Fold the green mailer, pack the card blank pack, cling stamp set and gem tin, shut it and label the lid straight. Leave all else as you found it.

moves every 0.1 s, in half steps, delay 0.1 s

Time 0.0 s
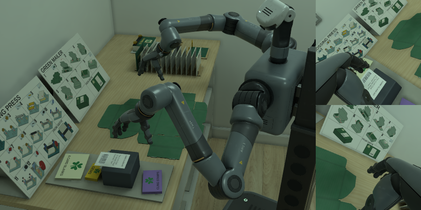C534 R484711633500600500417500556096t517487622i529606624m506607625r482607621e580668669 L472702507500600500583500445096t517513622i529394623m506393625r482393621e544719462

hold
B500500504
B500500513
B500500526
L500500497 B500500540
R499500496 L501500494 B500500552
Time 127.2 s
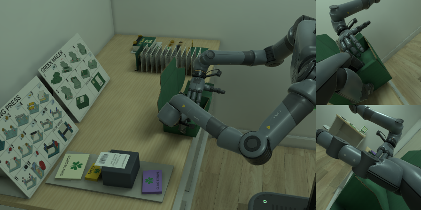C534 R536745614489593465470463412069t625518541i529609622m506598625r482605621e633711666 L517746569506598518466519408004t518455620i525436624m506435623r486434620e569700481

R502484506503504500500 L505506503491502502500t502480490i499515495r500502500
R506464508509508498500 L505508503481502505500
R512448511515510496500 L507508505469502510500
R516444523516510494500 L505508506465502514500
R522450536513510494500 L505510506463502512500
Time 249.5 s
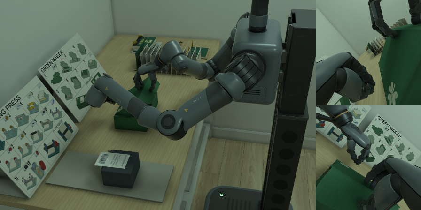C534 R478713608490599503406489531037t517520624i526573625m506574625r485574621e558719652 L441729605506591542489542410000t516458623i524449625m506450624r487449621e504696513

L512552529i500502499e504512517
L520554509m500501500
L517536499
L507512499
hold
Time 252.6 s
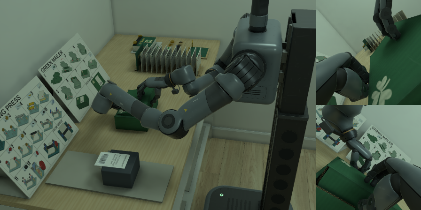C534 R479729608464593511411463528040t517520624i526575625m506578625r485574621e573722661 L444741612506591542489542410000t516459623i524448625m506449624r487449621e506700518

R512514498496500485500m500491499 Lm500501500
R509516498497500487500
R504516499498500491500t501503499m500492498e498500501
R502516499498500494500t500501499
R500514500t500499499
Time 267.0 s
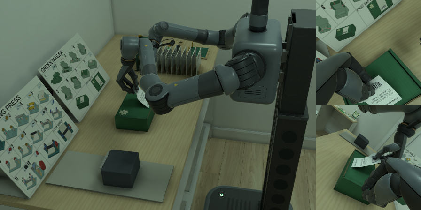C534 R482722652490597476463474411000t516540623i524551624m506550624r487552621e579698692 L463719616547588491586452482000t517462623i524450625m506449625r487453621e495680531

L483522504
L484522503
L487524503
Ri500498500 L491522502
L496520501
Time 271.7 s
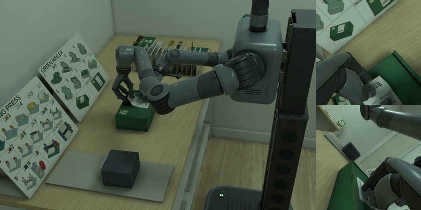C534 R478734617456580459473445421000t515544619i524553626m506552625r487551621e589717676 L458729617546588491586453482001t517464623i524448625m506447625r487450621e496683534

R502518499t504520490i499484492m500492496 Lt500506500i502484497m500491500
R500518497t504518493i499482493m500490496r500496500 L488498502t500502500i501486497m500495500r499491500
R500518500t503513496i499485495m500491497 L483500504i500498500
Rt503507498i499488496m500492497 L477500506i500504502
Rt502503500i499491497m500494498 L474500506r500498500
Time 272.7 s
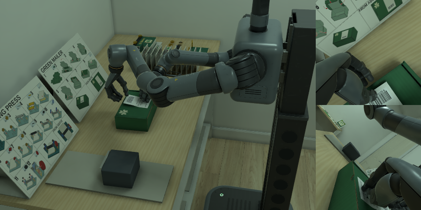C534 R478734617456580459473445421000t514547620i524552625m506553627r487548621e589717676 L448728619547588491586453482018t517470623i525436625m506436625r486436621e496678542

L490502501
hold
hold
hold
hold
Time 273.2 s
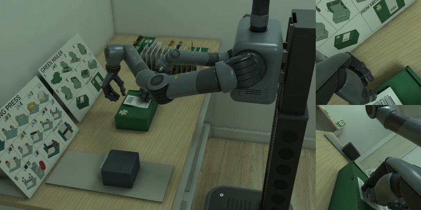C534 R478734617456580459473445421000t514548620i524553626m506554627r487548621e589717676 L447728619546588491586453482018t517470623i525436625m506436625r486435621e496678543

L494504499
L493504501
hold
hold
L497502500
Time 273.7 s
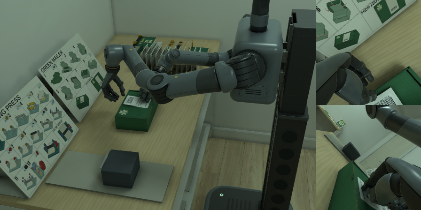C534 R478734617456580459473445421000t515548620i524553626m506554627r487548621e589717676 L446729620546588491586453482018t517470623i525436625m506436625r486435621e496678543

hold
R499506498 L497488500
R499490498 L497468500
R492480512499496493500i500495498m500496497r500504500 L506458501501502504500
R484474534497492487500 L518462500501502510500
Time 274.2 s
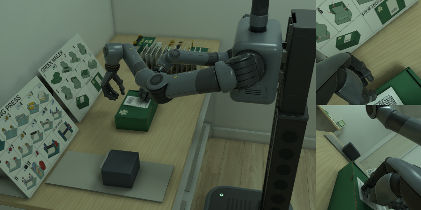C534 R478733617457581459473445421000t515545622i524552625m506552626r487548621e588716677 L446724619546588491586453481018t517470623i525436625m506436625r486435621e495676542

R479478549496488483500 L540474501503500519500
R477484556495486481500i500495498m500496498 L558488501505500527500
R473486559495484478500t503503499 L571496501507502533500e504526439
R473484559495484478500t503504499i500495498 L577498501507502533500
R482492541496490485500i500495498 L576506497505502525500
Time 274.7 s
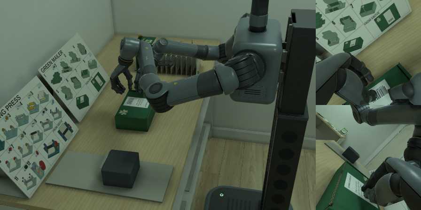C534 R473727630477584451473446420000t515545622i524551625m506552626r487551621e573709681 L458720620524597495595476479018t517470623i525436625m506436625r486435621e495682529

R491506518498496494500t502497500i500499499m500498498 L575518490
R500516503t501497501m500498499 L574524485
R502518499t501497500 L572526484
R502518499t501499500 L559528487
R500516500t501499500i500501500 L538528492e507512489
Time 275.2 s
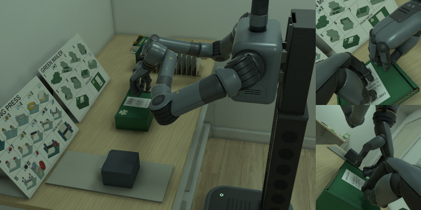C534 R471730634482584449473446420000t515543622i524550625m506552625r487551621e571709680 L477725617516599496596484478018t517470623i525436625m506436625r486435621e499689522

R500516500i500501500 L522528495
R500516500m500499499 L513528497
R500512500t501499500 L507520499
Ri500501500
R500506500i500501500
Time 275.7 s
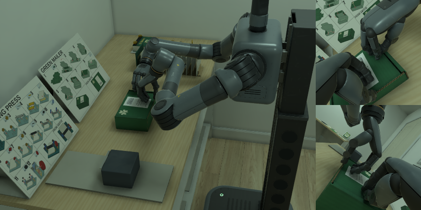C534 R471733634482584449473446420000t515543621i524550625m506552625r487551621e571709680 L482731616516599496596483478018t517470623i525436625m506436625r486435621e500691521

Rt500497501i500502500
Rt501506497i500497498m500496498
Rt503519491i499489494m500492496
Rt502514493i499492495m500493496
Rt501505497i500497498m500496498 L502498499
Rt501499501i500498500m500496499r500496500
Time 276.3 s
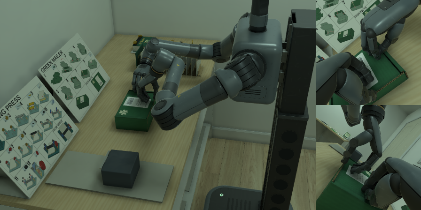C534 R471733634482584449473446420000t514546619i524550624m506552625r487551621e571709680 L482731616516599496596483478018t517470623i525436625m506436625r486435621e500691521

Rt502498502
hold
Rt502501501i500498498m500498498r500503500
Rt502503500i500497498m500497498 L498502501
Rt502504500i500496498 L500504503502500499500
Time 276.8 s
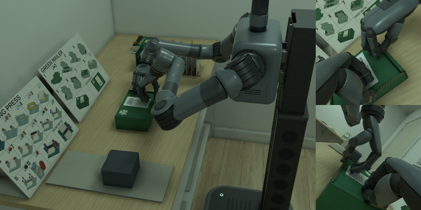C534 R471733634482584449473446420000t515545620i524552625m506552625r487550621e571709680 L482731616516599496596483478018t517470623i525436625m506436625r486435621e500691521

Rt502504500i500494498m500496498 L500504503
Rt503505499 L501504502
Rt503506498i499492497m500495497 L496504501
Rt502501500i500495498m500496498 L480506504
Rt501496501i500498499m500498498 L465506508
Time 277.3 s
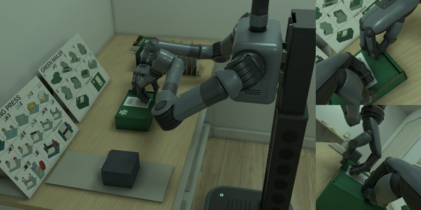C534 R471733634482584449473446420000t515546621i524552625m506553626r487552621e571709680 L481732616517599496596483478018t517470623i525436625m506436625r486435621e500691522

Rm500498499 L458504509
L455506509
L455508509500498500500
Ri500498500 L457508507i500495501
Rt501497501 L455510509m500497501
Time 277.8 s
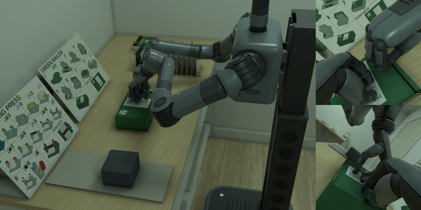C534 R472733634482584449473446420000t515545621i524553625m506553626r487552621e571709680 L470732619517598497596483478014t517470623i525441623m506438623r486435621e499689525

L455510509i501492502
Rt502506498i499493497m500495498 L455512506i501491503m500495502
Rt503515493i499488494m500492496 L461512496i501489503m500495503
Rt502511495i499491496m500494497 L472512479i501488504m500494503
Rt501502499i500497499m500497499 L482512463i501486504m500493503
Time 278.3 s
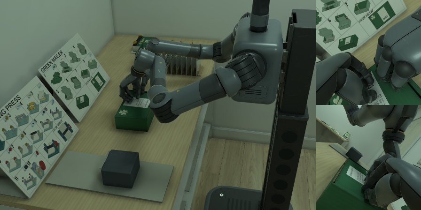C534 R472733634482584449473446420000t515546620i524551624m506552625r487552621e571709680 L461732620517599497596483478014t517470623i525441623m506439623r486435621e498688527

Rt502498501i500496500m500496499r500496500 L490512454i501487503m500493503
Rm500497498r500498500 L501512455i501488502
Rt502501500i500496498r500500499 L523512465i501489502
Rt502503500i500495498m500497498 L542510478
Rt502504499r500502500 L551508483i500498500m500501499
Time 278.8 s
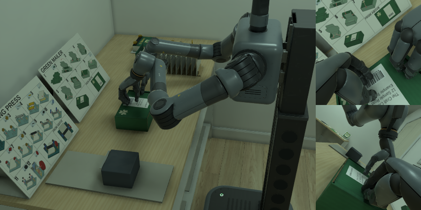C534 R472733634482584449473446420000t515545620i524552625m506552625r487550621e571709680 L462731612515599498596485478025t517470623i526426626m506432626r486435621e499688519

Rt502505499i499494497m500496498 L555508485i500504499m500503498
Rt502506499i499492497 L554504486i499507499m500504498
Ri499493497 L552498488i499507499
Rt501497501i500497499m500498499 L552496488i499506499
Rt501496501i500498499 L546498490i500505499
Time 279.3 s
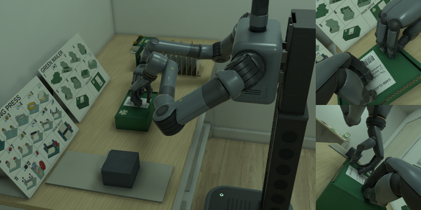C534 R472733634482584449473446420000t515547621i524553625m506553626r487551621e571709680 L476731608516599497596483478020t517470623i525432625m506436624r486435621e501692514

L526500494
Rt501496501
Rm500498499
Ri500498500
Rt500496501 L501502504
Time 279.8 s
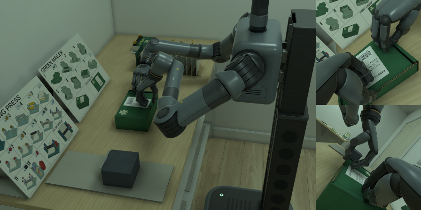C534 R471733634482584449473446420000t516545621i524554625m506553626r487551621e571709680 L481731607517598497596483479018t517470623i525436625m506436624r486435621e502693513

Rt500497500i500497499 L503506516
Rt502512494i499488495m500493496 L498508525
Rt502514493m500493496 L482508525
Rt501506498i499494498m500496498 L468506521500502500500
Rt501500501i500495499m500495499r500496500 L460506515
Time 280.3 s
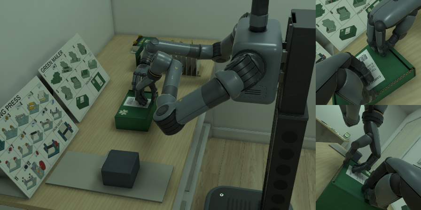C534 R472733634482584449473446420000t515546619i524551625m506552625r487551621e571709680 L479732612517598496596483478017t517470623i525437624m506436624r486435621e502693517

Rt502499501i500496499m500496499 L459506511500500500500
Rt502500501i500496499m500497499r500501500 L458508509i500497501
Rt502502500i500496498m500498498 L457510507i500496502m500499501
Rt502504500i500496498m500497498 L457512507i501494502
Rt502505499i500494497 L457512507i501491502m500497502
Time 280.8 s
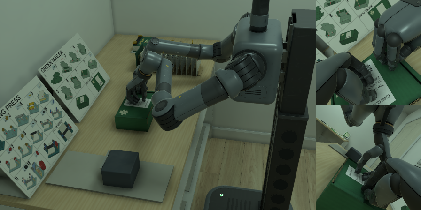C534 R472733634482584449473446420000t515545621i524552625m506552625r487551621e571709680 L467733615517598496596483478013t517470623i524443623m506439623r486435621e500691522

Rt502505499m500496498 L454514507i501489503m500495502
Rt503507498i499492496m500495497 L458514506i501487503
Rt502506498i499492497 L476514502i501486504m500493503
Rt501497501i500497499m500498499 Li501485504m500492503
Rt501496501i500498500 Li501483504m500491503
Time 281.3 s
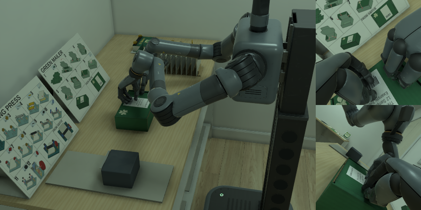C534 R472733634482584449473446420000t515546621i524553625m506552625r487552621e571709680 L460732617517599497596483478013t517470623i525442623m506440623r486435621e499690525

Rm500498499 L495516497i502483503m500491503
R496498501t501495501i500499499m500500499r500501500 L495510497t500504500i502479503m500488503r500497500
R496480501t500484503i501511502m500511501r499511502 L495492497t500509500i503472501m500481502r499491500
R496460501t500468503i503529503m500527502r497529502 L495474494499500498500t500514500i503467499m500478501r499488500
R497450500t500463501i503535500m500530500r497531500 L496462483500502500500t500517500i503468496m500479499r499487500
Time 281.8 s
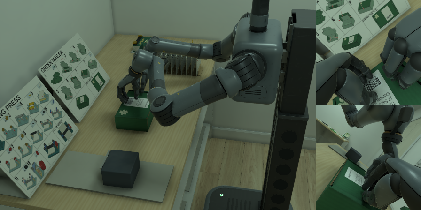C534 R471729634482584449473446420019t516529624i525565628m506564627r486564623e571708681 L459730616517598496596483478045t517478624i527414625m506420626r485427621e498689525

R503448503502502499500m500526498 L498454463500506503500t500518500i501488499m500488499r499485500
R514452514509506495500t501486499i501512497r499511498 L497456437502510506500t500513500i500503501m500496499r499486500
R520456527515508493500r499507499 L493460417504510507500i499510502r499491500e508482413
R525460536519510492500 L492464410504512507500
R527460542521512490500 L491462411501514507500
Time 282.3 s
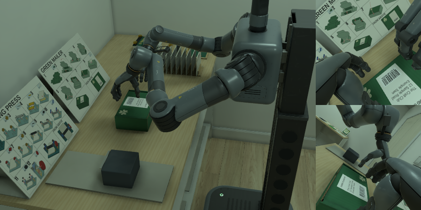C534 R474718639483589457468454418071t516503623i528590625m506590625r484588621e573705685 L458719602512599497595488471071t517496624i528408624m506409624r484410621e499686512

R532462544522514489500t500501500 L491462411501512507500
R530462545522514489500 L491462411504512507500i500501500
R530462542522514489500 L491462411504512507500
R530460542522514489500 L491464411501512507500
R529462544522512489500 L491464411501512507500
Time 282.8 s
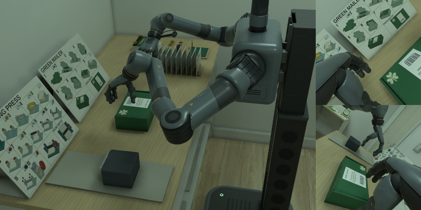C534 R484706652489597480452477416071t516503623i528590625m506590625r484590621e582693696 L454708576503600499591496459070t517497624i528410625m506409624r484410621e509678483

R525468539521510490500e515456524 L493468423502512506500e549454431
R514480523510506494500e510470515 L497480456
R505494506503502497500
R498502501
L497502503
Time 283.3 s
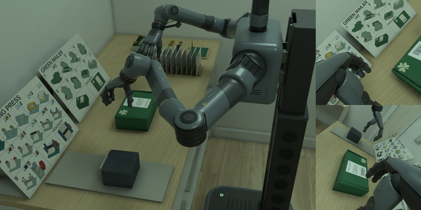C534 R487702658493599489447487417071t516503623i528590625m506590625r484590621e584687699 L453703565501600500589499454070t517497624i528410625m506409624r484410621e516671474

hold
hold
R500500497 L502500499
R500500497 L500500497
hold
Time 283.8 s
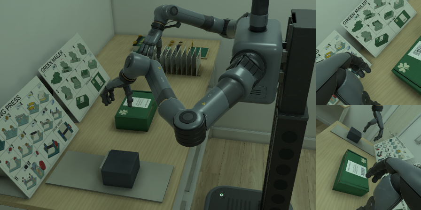C534 R487702658493599489447487416071t516503623i528590625m506590625r484590621e584687699 L453704565501600500589499454070t517497624i528410625m506409624r484410621e516672474

L500500500
hold
R500500500
hold
hold
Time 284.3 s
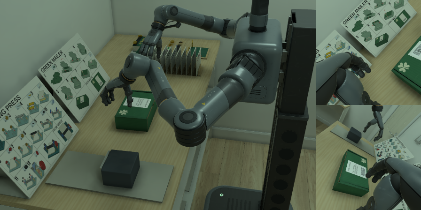C534 R487702657493599489447487416071t516503623i528590625m506590625r484590621e584687699 L453704565501600500589499454070t517497624i528410625m506409624r484410621e516672474

hold
hold
hold
hold
hold
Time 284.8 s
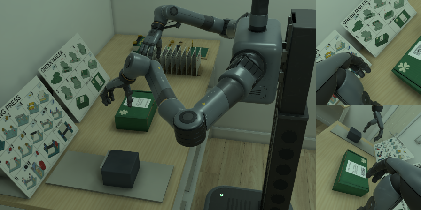C534 R487702657493599489447487416071t516503623i528590625m506590625r484590621e584687699 L453704565501600500589499454070t517497624i528410625m506409624r484410621e516672474

done
